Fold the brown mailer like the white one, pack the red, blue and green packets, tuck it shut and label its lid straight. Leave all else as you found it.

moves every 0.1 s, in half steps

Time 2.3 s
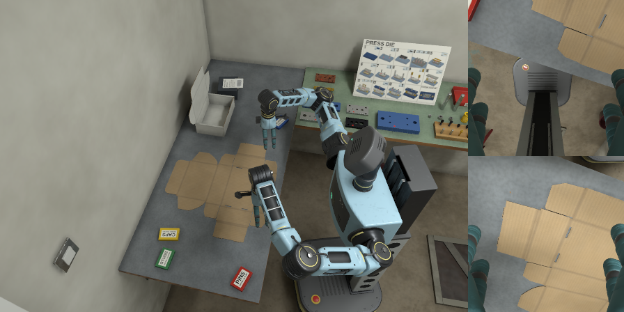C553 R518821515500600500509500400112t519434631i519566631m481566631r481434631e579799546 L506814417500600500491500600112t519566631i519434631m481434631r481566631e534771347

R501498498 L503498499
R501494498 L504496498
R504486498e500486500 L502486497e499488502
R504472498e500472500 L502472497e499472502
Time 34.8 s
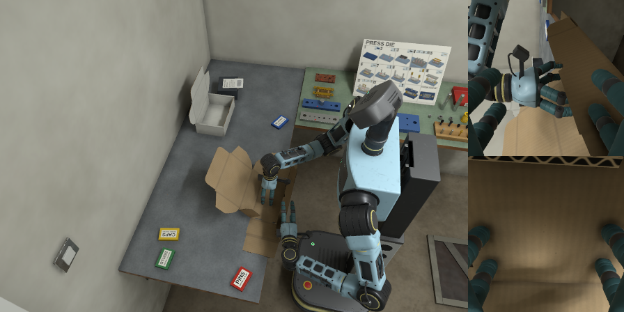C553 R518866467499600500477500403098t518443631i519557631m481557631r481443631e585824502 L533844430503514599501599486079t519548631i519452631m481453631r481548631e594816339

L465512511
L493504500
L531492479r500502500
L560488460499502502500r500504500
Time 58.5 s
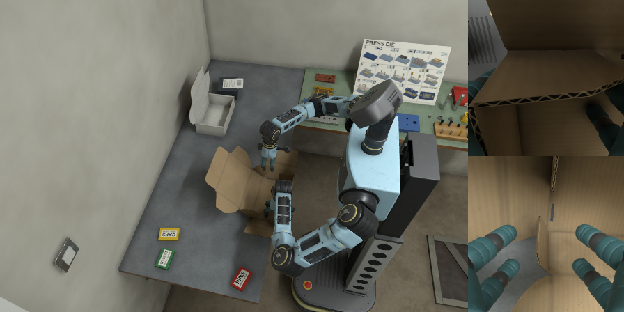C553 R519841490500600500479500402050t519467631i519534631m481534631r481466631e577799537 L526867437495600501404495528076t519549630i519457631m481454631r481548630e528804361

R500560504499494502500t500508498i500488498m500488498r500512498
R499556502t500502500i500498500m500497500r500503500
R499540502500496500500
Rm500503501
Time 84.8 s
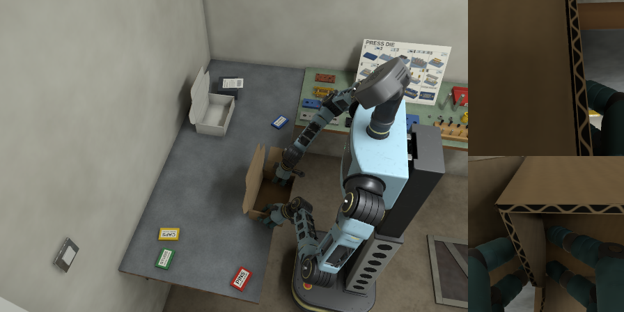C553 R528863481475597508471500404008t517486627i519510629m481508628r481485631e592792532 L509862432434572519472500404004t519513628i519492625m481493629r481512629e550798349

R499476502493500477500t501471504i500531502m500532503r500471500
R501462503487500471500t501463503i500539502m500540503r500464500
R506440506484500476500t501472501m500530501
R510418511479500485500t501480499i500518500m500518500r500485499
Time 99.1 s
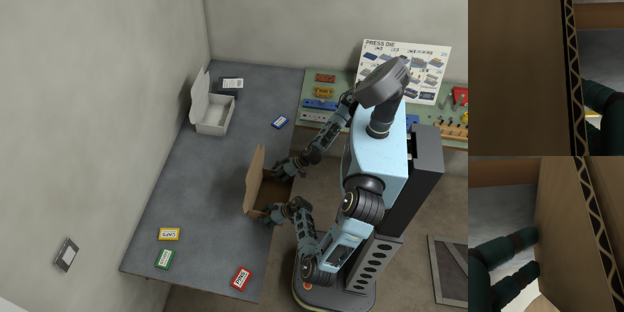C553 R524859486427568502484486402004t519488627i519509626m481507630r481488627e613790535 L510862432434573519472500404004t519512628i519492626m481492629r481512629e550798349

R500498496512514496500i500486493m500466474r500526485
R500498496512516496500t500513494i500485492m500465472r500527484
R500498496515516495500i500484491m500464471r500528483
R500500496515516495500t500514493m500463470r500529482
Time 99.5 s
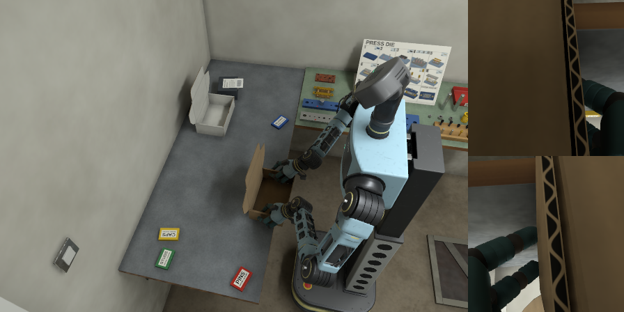C553 R524859486429569514476495403004t519488627i519508626m481507629r481488627e612794531 L510862432434573519472500404004t519512628i519492626m481492629r481512629e550798349

R500500496515516495500t500515492i500484490m500463469r500530480
R501498498509512496500t500516492i500483490m500463468r500531479
R501498498
Rm500462468r500532478
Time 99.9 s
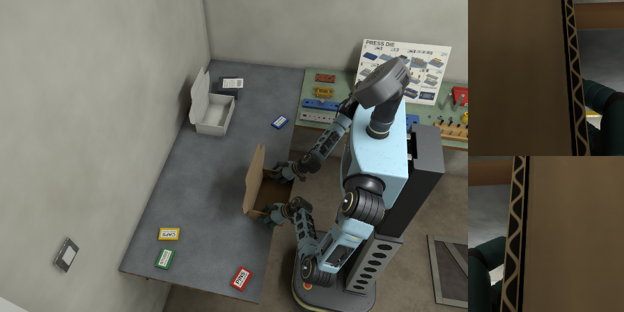C553 R524859485431569521470500404003t519488627i519507625m481506629r481488628e611797527 L510862432434573519472500404004t519512628i519492626m481492629r481512629e550798349

Rt500517491m500463469
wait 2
R500508500t500512495i500491496m500468476r500525485
R500516500t500507497i500498500m500473482r500520490
R501520498t500504499i500503502m500477486r500516493
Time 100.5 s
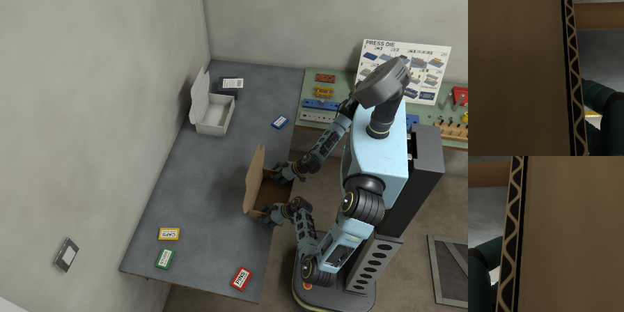C553 R524860485431569522470500404004t519487627i519507626m481506629r481488628e610797527 L510862432434573519472500404004t519512628i519492626m481492629r481512629e550797349

R503526499t500502499i500506503m500479488r500513494
R502526501i500499499m500483491r500510496
Rt500501500i500499499m500485493r500509497
R502522501t500501500i500500499m500486493r500508497
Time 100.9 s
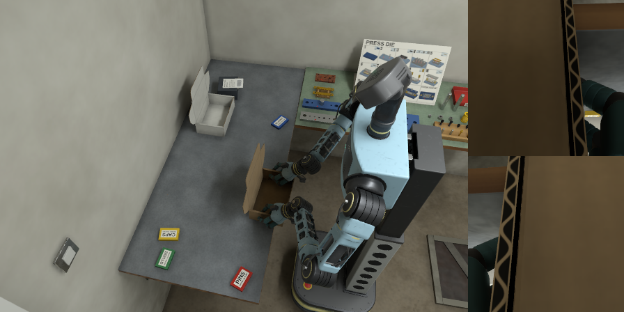C553 R524861485432570522470500405007t519486628i519510627m481506629r481486628e610797526 L510862432434573519472500404004t519512628i519492626m481492629r481512629e550797350

Ri500502500m500487494r500507497
Rt500501500i500503501m500488495r500507498
Rr500506498
Rt500501500i500502501m500489495
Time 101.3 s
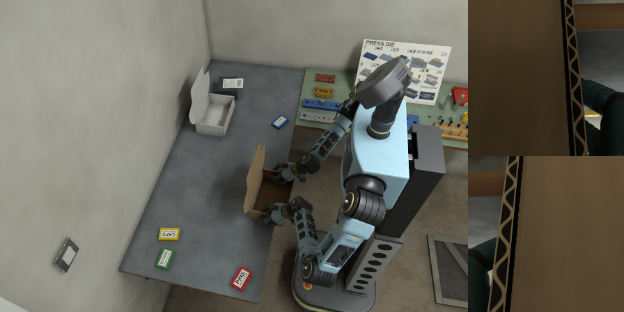C553 R524861485433571521470500405011t519485628i519512627m481506629r481485628e610797526 L510862432434573519472500404004t519512628i519492626m481492629r481512629e550798350

hold
R501510503t500505498i500494498m500482491r500513495 L498496499i500508495m500524485r500477487
R501498503t500509496i500488495m500478487r500518492e499498502 L498484499t500491496i500508496m500524486r500478489
R501486503t500509496i500489494m500477486r500519491 L498472499
R499476502i500493496 L498464499
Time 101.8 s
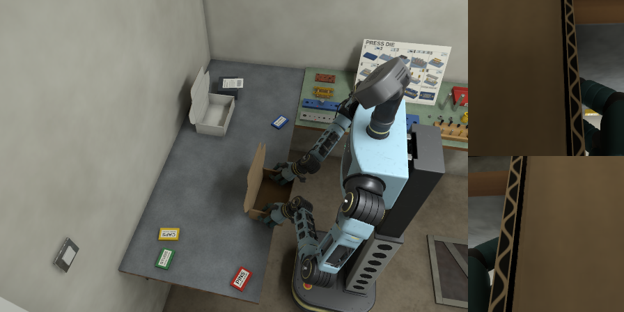C553 R524861485433571521470500405005t519487628i519508626m481506629r481486628e610797527 L510860432434573519471500404005t519513628i519492626m481492629r481512629e550797349

R500466500 L501466498
R503464499 L504474498i500507496m500523486r500480489
R503470499 L504482498
R502480501
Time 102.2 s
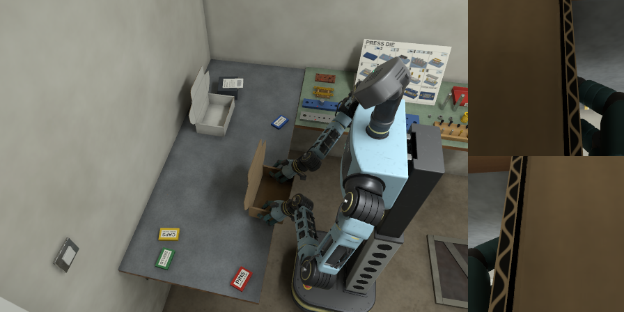C553 R524856485432570521470500405005t519487628i519508626m481506629r481486628e610796529 L510855432434572520471500404005t519512628i519491626m481492629r481511629e550796348

hold
Lt500492496r500480490
Rm500476485 L501500498
Ri500494497
hold
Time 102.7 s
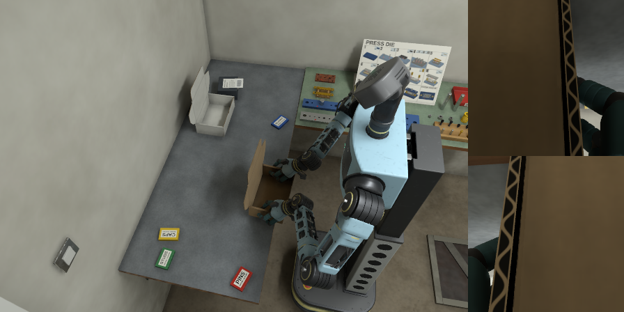C553 R524854486432570522470501405005t519487628i519508626m481506629r481487628e610795529 L509855432434572520471500404005t519512628i519491626m481492629r481511629e549796347

B506496496
B517489489
R498502503 B529481480
B539475474
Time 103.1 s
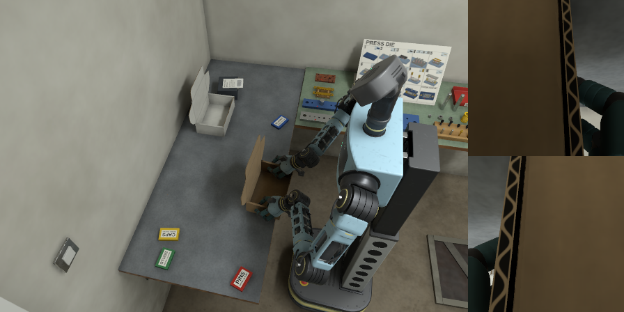C553 R521854493432570524467501406005t519487628i519508626m481506629r481487628e608795534 L505854440434572522468500405005t519512628i519491626m481492629r481511629e542796355

B546470470
B550467467
Rt500507497 B550467466
B547469468
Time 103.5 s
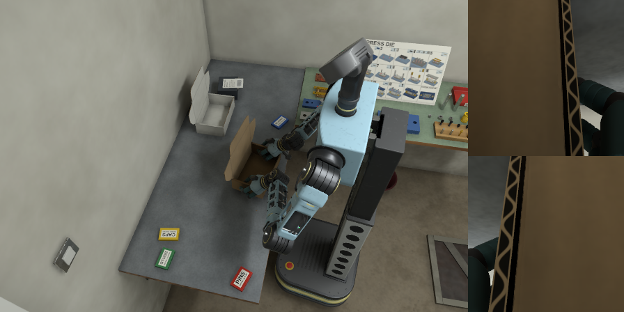C553 R510855521436570530458501409005t519487628i519508626m481506629r481487628e601795553 L489855470437572528459500409005t519512628i519491626m481492629r481511629e518796381

B541473472
B532478478
B522485485
B510494493
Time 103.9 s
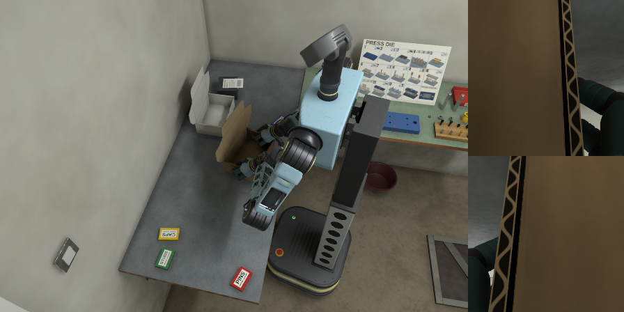C553 R505855541438570534452500412005t519486628i519508626m481506629r481487628e599795566 L480855492439572532453500412005t519512628i519491626m481492629r481511629e503796400

hold
hold
hold
hold
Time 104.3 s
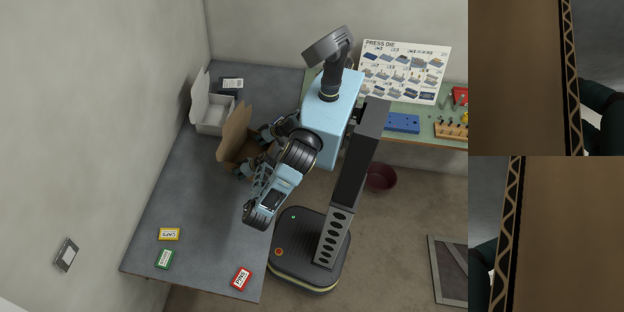C553 R506854540438570535452501412005t519486628i519508626m481506629r481487628e598795566 L481854491439572533453500412005t519512628i519491626m481492629r481511629e503796401

hold
hold
Ri500495498
hold
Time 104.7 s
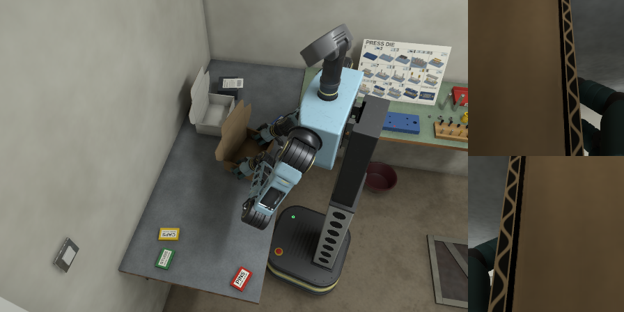C553 R505855541438570535452500412005t519486628i519508626m481506629r481487628e598795566 L480855492439572533453500412005t519512628i519491626m481492629r481511629e503796401

hold
hold
hold
R501502498500500500500 L501502498500500500500
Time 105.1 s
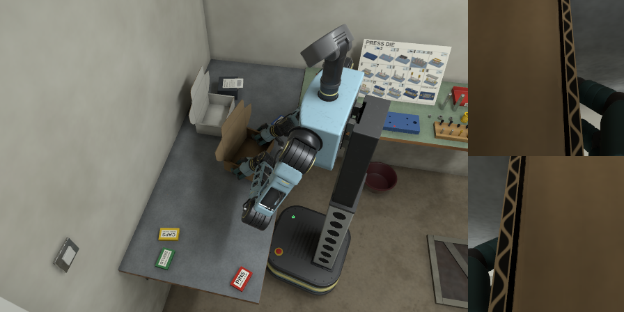C553 R505855541438570535452500412005t519486628i519508626m481506629r481487628e598795566 L480855492439572533453500412005t519512628i519491626m481492629r481511629e503796401

R503512499e500512500 L501512498e500512500
R503528499e500530500 L503528499e500530500
R503546499e501546498 L503546499e500546500
R501560498e499554497 L501560498e502554501
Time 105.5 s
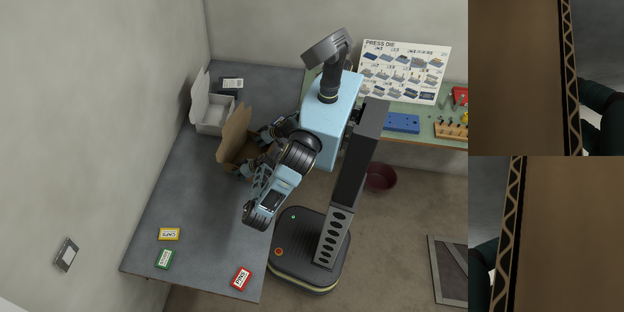C553 R505859541438570535452501412005t519486628i519508626m481506629r481486628e598799566 L481859492439572533453500412005t519512628i519491626m481492629r481512629e503800401

R501562498e499556497 L501562498e502556501
R503562499i500493496m500477486e499556497 L501560498e502556501
R503576499t500508497e504562493 L501576498i500505498m500522487r500478488e504560500
R492504505501500503500 L493504503500500500500
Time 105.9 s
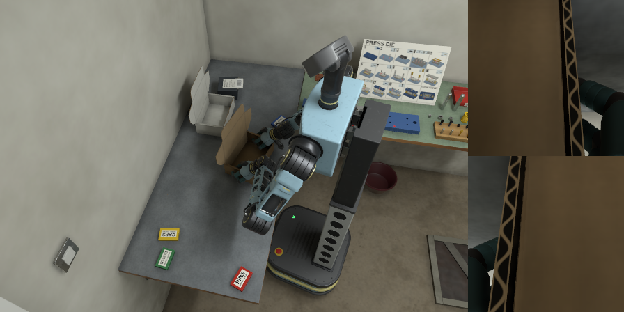C553 R506862541440572534452501412005t518486628i519507625m481505629r481486628e597804567 L481862492440573533452500412004t518512628i519492625m481492629r481512629e502805401

hold
R493504503501500503500
hold
hold
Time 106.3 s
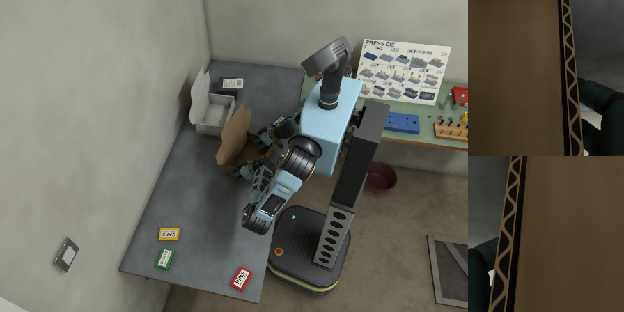C553 R505862541440573533452501412005t519486628i519507625m481506629r481486628e597804567 L481862492440573532452500412005t519512628i519491626m481492629r481512629e502805401

R469500497 L472502497502498501500
R444496491501498503500 L450498490502496501500
R424492486500498504500 L431494483
R419490483501496506500 L427490478502496501500
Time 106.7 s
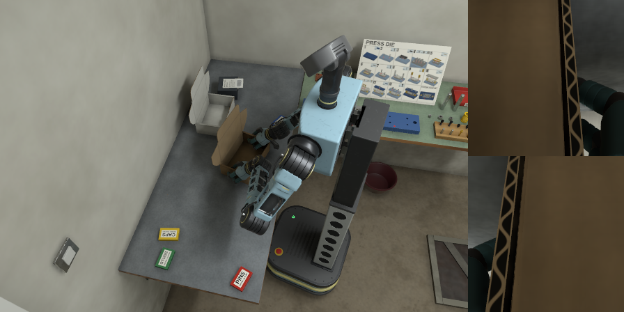C553 R498861540439572533453501412005t519486628i519507625m481506629r481486628e593807565 L474862491440573532454500411005t519512628i519491626m481492629r481512629e500804399

R422486482 L429488477502494501500
R424484482501496506500 L432486477
R425484484 L432484477502494501500i500506497
R423486483501498506500 L431486479
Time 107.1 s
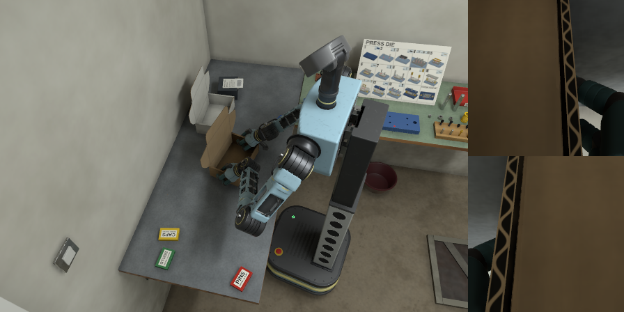C553 R485859537437571532455500411005t519486628i519507625m481506629r481486628e583809561 L462860487438573531456500410005t519512628i519491626m481492629r481512629e497800397

R422486485501498506500 L429486477500494500500m500523487
R425490484i500494497 L431490479
R444502489500498504500 L448504482500496500500
R462518493 L465518488500496500500
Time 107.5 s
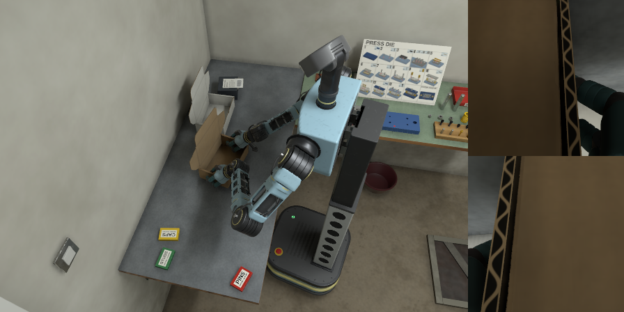C553 R472858534435570531457500410005t519486628i519507625m481506629r481486628e573810556 L450858484437572529458500409005t519512628i519491626m481492629r481511629e494797395

R482524498 L485524493r500479489
R494524501r500518492 L495524497
hold
hold
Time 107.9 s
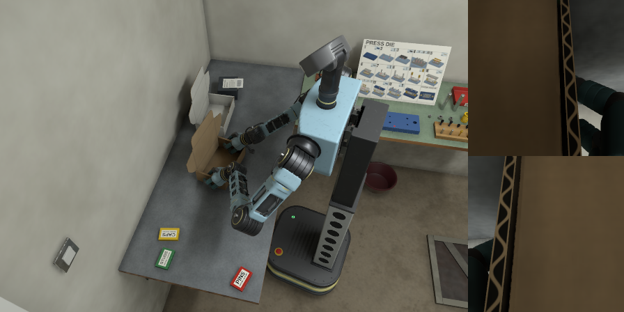C553 R469861534435570531457500410005t519486628i519507625m481506629r481486628e570810554 L448861483437572529459500409005t519512627i519491626m481492629r481511629e494797396

R503508502m500476485 L504508498
hold
hold
hold
R504504500 L504504498
